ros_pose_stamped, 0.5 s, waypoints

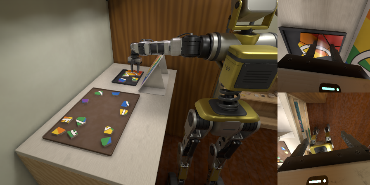R 321 -118 1258, 0 0 -100, 0 -100 0, 110. L 515 520 892, 0 0 -100, -36 -93 0, 44. Base. Camera -667 423 1441, 84 5 -54, 5 -100 0
right_pose: {position: {x: 0.3206, y: -0.1178, z: 1.2578}, orientation: {x: -1.000, y: 0.001, z: 0.001, w: 0.001}}
right_gripper: {position: 0.1100}
left_pose: {position: {x: 0.5146, y: 0.5196, z: 0.8920}, orientation: {x: 0.983, y: -0.185, z: -0.001, w: 0.001}}
left_gripper: {position: 0.0439}
base: {forward: 0.0000, left: 0.0000, turn_left: 0.000}

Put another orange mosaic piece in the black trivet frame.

right_pose: {position: {x: 0.3205, y: -0.1171, z: 1.2571}, orientation: {x: -1.000, y: 0.001, z: 0.001, w: 0.001}}
left_pose: {position: {x: 0.5148, y: 0.5193, z: 0.8919}, orientation: {x: 0.983, y: -0.185, z: -0.001, w: 0.001}}
left_gripper: {position: 0.0589}
